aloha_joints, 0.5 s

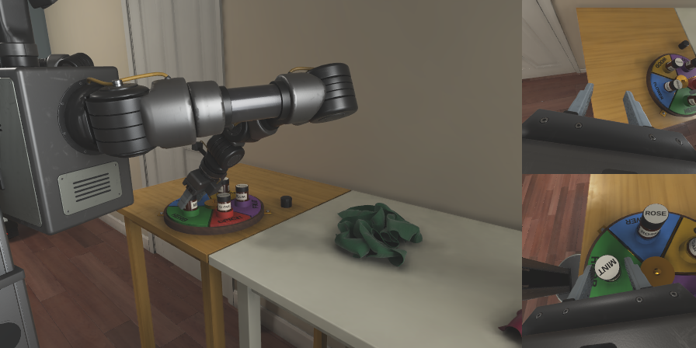R joints 97 41 -116 133 -30 -8 -97, 386 -83 885, 1 65 -76, 100 -1 0, 55. L joints 117 58 -107 129 -54 -8 -54, 529 253 1026, 53 -37 -77, -57 -82 0, 55. Torso joints 674. Camera -319 -765 1237, 81 51 -28, 53 -85 -2
[2.049, 1.015, -1.861, 2.248, -0.945, -0.146, -0.936, 0.50, 1.698, 0.711, -2.024, 2.321, -0.522, -0.133, -1.693, 0.50, 0.674]

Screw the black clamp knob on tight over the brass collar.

[2.051, 1.015, -1.860, 2.246, -0.946, -0.143, -0.936, 0.50, 1.902, 0.772, -2.020, 2.373, -0.611, -0.049, -1.487, 0.50, 0.672]
